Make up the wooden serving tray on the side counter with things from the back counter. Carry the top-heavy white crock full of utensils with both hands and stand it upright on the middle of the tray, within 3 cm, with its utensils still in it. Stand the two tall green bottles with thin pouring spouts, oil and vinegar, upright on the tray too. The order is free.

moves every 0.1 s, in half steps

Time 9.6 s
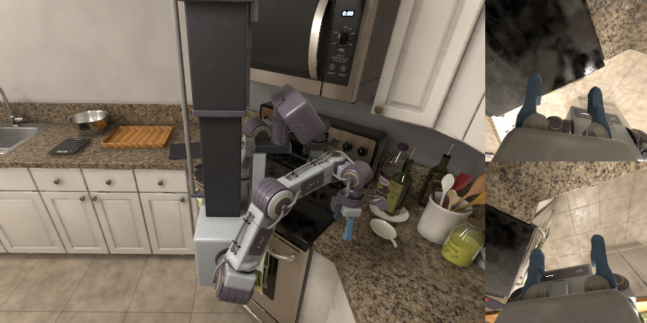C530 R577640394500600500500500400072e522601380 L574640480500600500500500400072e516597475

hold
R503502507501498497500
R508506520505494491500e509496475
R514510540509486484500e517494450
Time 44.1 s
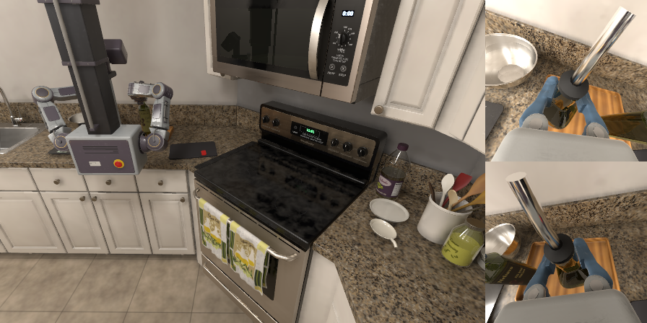C530 R342627669482543589598500520023e399592588 L287629667493543590600500508024e252597577

R558502582503520501500 L495500579
R558502582503520501500 L497498579501502502500
R560504582501520502500 L497498579
R558504582500520500500 L497498579501504502500
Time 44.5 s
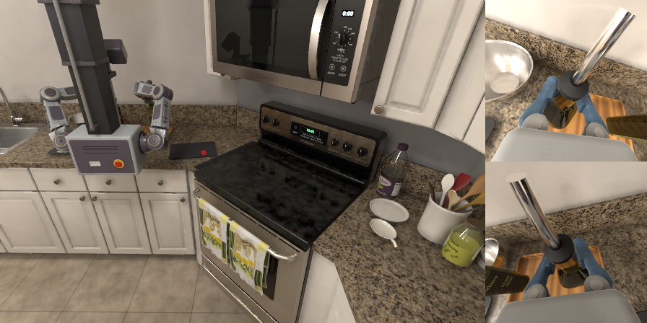C530 R351628682492542590600500509023e398596593 L287630680493543590600500507024e255599583

R552506578500518500500 L497504574
R545512570500516500500 L495510569
R533524558500512500500 L497522557
R522532545 L498530544
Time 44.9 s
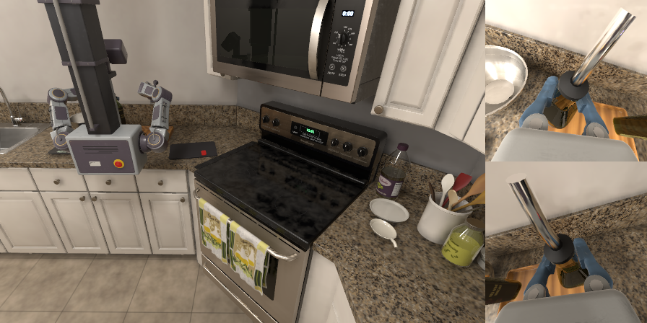C530 R359631693500543591600500500023e395600598 L286633690494542590600500506024e260602590

R510538531500504500500 L499536530
R504538520 L499536520
R500530511 L501530513e495520515
R498522507 L500522506e494516511
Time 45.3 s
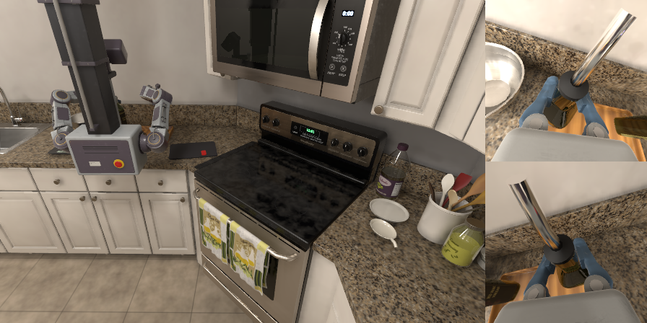C530 R359638696501542591600500499023e394604601 L286639694494542590600501506024e260606593

Le494510507
hold
hold
R500498500
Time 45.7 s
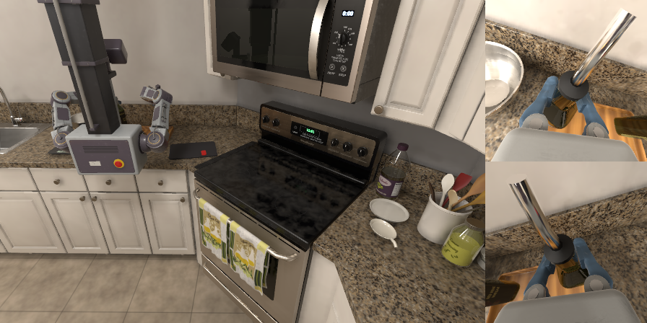C530 R359639697501543590600500499023e394605601 L286640694494542590600500506024e260607594

hold
hold
R500502500500500500527 L501502502500500500526
hold
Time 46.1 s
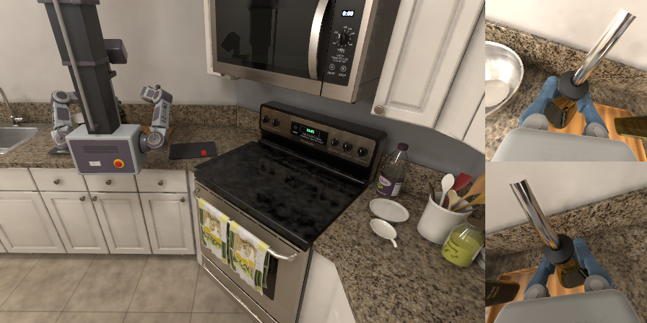C530 R360639697501543590600500499023e394605601 L286640694495542591600500506025e260607594

hold
hold
hold
R500500500
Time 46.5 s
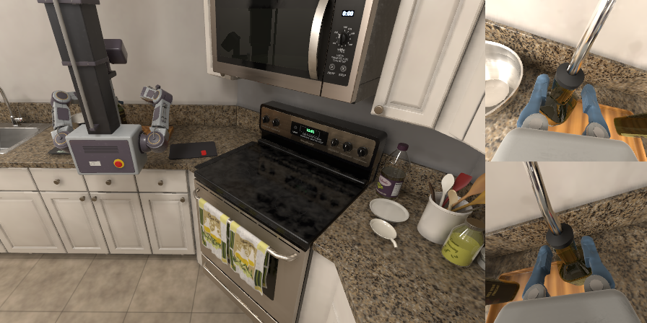C530 R359639697501543590600500499049e394605601 L286640694495542590600500506050e260607594

hold
hold
R499500487500500500522 L501500487500500500522
R499500464e522488489 L502500463
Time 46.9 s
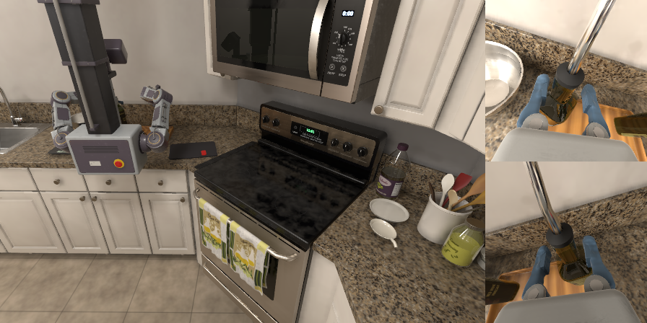C530 R359639696501543590600500499050e394605601 L286640693494542591600500506051e259607594

R499500436503500501500 L503504432502502499500
R498504408503496501500 L507510403
R496514398504490500500 L509526387508508499500
R494526402507480502500 L516546382514514499500
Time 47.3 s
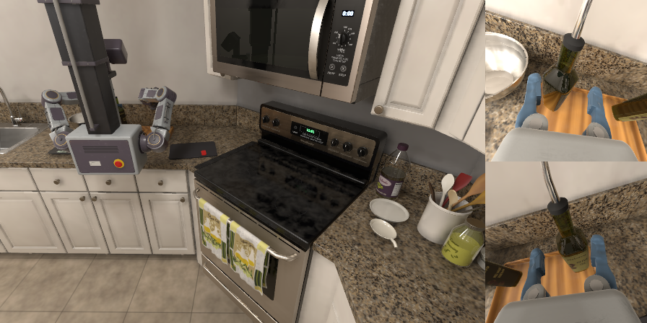C530 R359640682498541591600500502072e401600597 L287642679497540592600500504072e253604587

R490540416512470502500 L518568388521520498500
R487550428515462505500 L523582394525526499500
R485556435517458504500 L521584406527526498500
R483560436517454506500 L520576419525522497500
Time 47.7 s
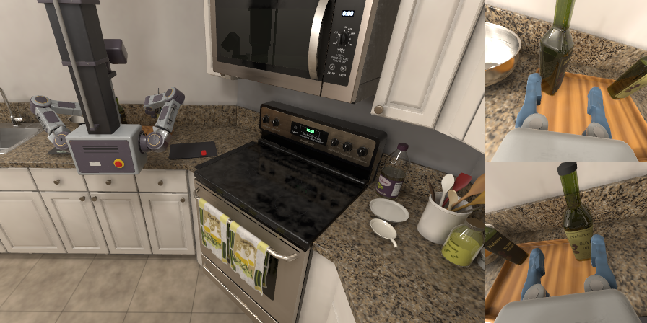C530 R357647671479533592598501522072e413600594 L291654662509527596600500490072e241610581

R484560438517454506500 L513556439518516497500
R486560437516454507500
R488552442516460507500
R489544451515466505500 L500504496
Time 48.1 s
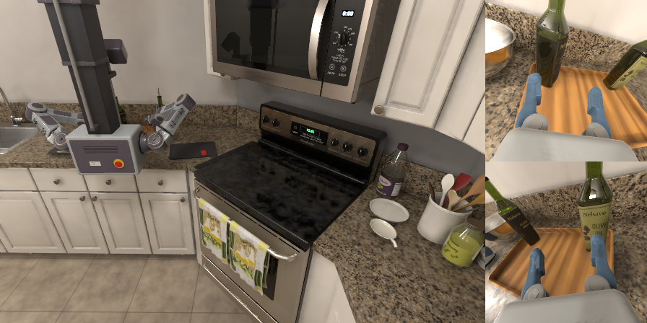C530 R354657661457525587590501545072e426608594 L292660657514521597599500485072e233619579

R493530466512474504500 L499502498
hold
R499506492503492503500
hold
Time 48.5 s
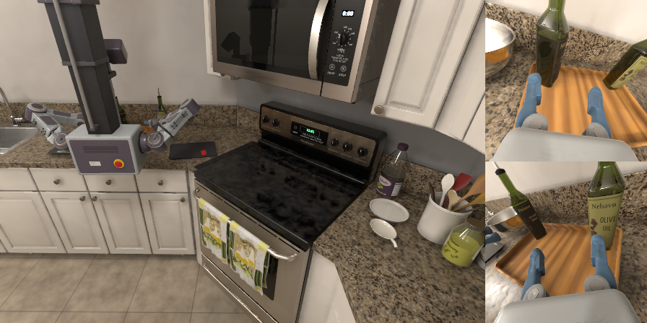C530 R354660658449520584585500552072e432615594 L292660656515521597599500485072e233619579

hold
hold
hold
B500497496
B501491491
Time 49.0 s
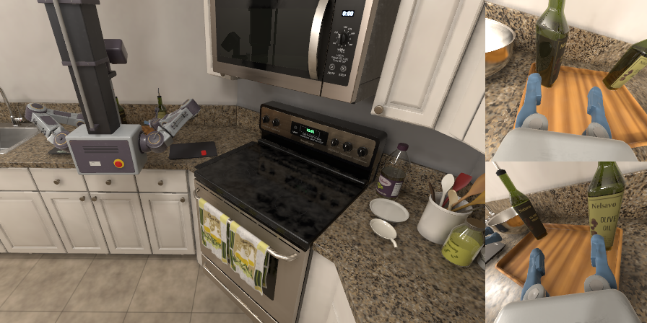C530 R354660658449520584585501552072e433615594 L292660657515521597599500485072e233619579

B502485483
R504500500 B503478476
B503472469
B503466463
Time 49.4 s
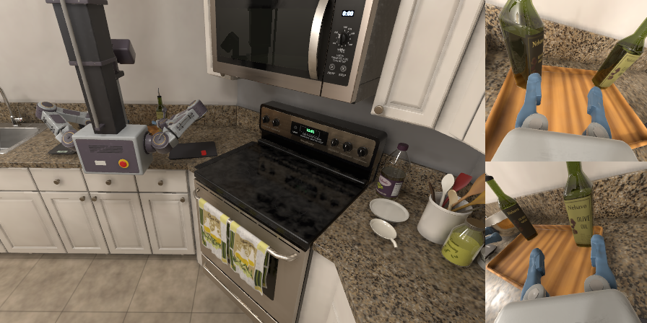C530 R370660658454520587589501547072e444615589 L308660661521521596598500478072e244619587

B504461456
B504456450
B504451445
B504446440
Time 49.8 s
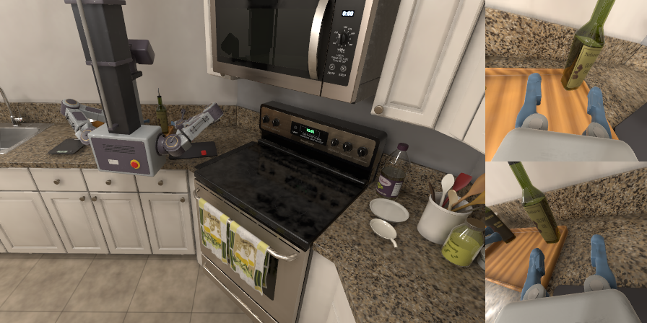C530 R404660654467520592594501534072e468615576 L343660666534521592594500465072e269619601

B505441434
B505437430
B505434426
B504431423
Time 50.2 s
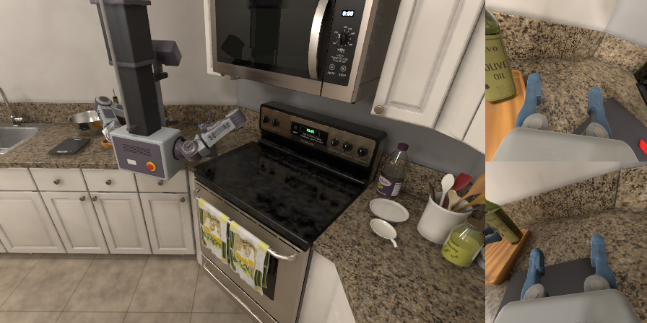C530 R451660641486520597599501515072e499615551 L394660664552521583585500447072e309619616

B504428419
B504426417
B505424416
B505423415
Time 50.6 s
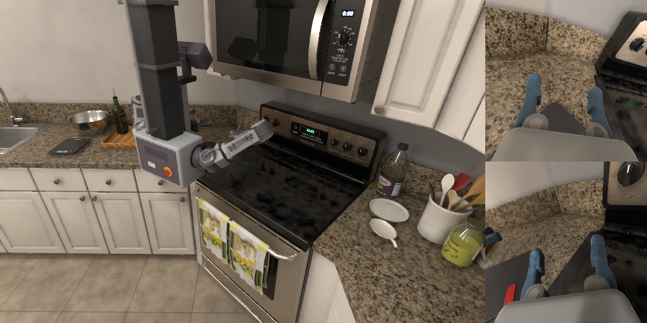C530 R503660613509520598600501491072e528615515 L452660649570521569570500429072e359619622

B505423414
B504423414
B504424414
B504425416
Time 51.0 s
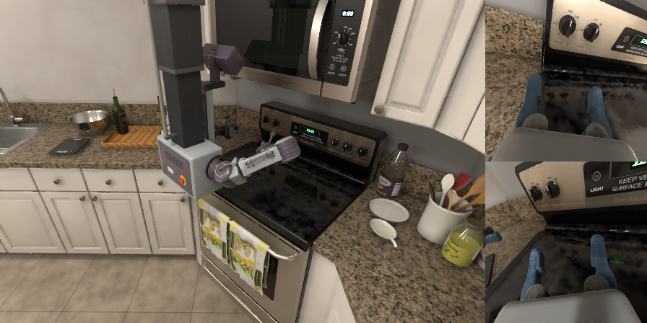C530 R548660571533520592594501467072e548615470 L508660619584521549551500414072e411619616

B504427418
B504428420
B505431423
B505434427
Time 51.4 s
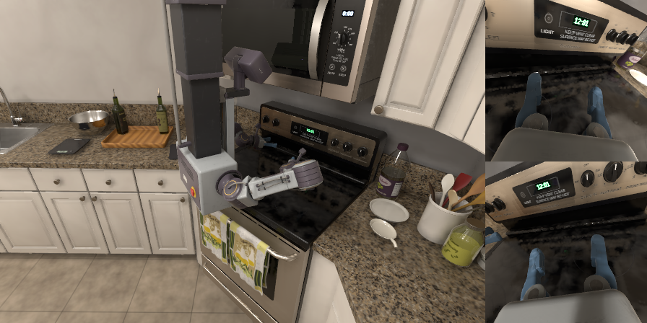C530 R580660524553520582584501446072e556615425 L552660579594521529529500404072e456619599

B505438431
B504442435
B504447440
B504452446
